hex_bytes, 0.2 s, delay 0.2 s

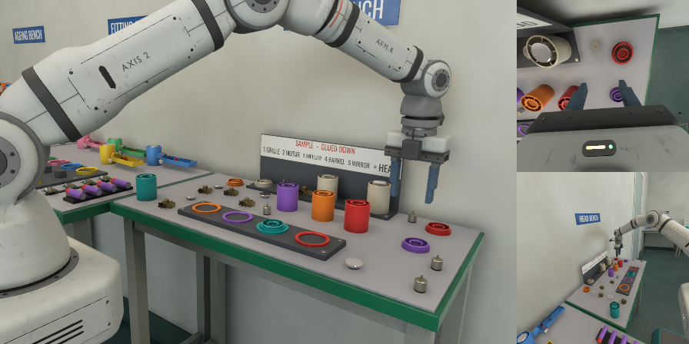R 312 231 777, 0 100 2, 79 1 -61, 58. Camera 315, 0 24 97, 100 -2 0

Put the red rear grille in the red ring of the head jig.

8938B08DF800800800781
